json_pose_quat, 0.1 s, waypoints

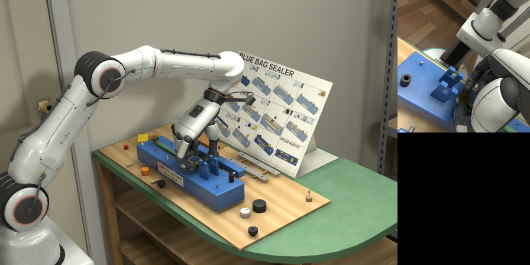R 583 -11 77, -2 0 -100, -100 0 2, 11, tips 26 43 154, 25 89 157, 9 63 99, -14 58 89, -30 57 80. Base. Camera -321 -1293 960, 52 73 -44, 80 -60 -5
{"arm": {"position": [0.583, -0.011, 0.077], "rotation": [0.007, 0.709, -0.705, -0.006], "gripper": 0.011, "thumb": [0.026, 0.043, 0.154], "index": [0.025, 0.089, 0.157], "middle": [0.009, 0.063, 0.099], "ring": [-0.014, 0.058, 0.089], "little": [-0.030, 0.057, 0.080]}, "base": [0.000, 0.000, 0.000]}

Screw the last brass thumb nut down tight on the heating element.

{"arm": {"rotation": [0.006, 0.709, -0.706, -0.009], "gripper": 0.015, "thumb": [0.024, 0.040, 0.154], "index": [0.026, 0.091, 0.157], "ring": [-0.014, 0.058, 0.088], "little": [-0.030, 0.057, 0.079]}}
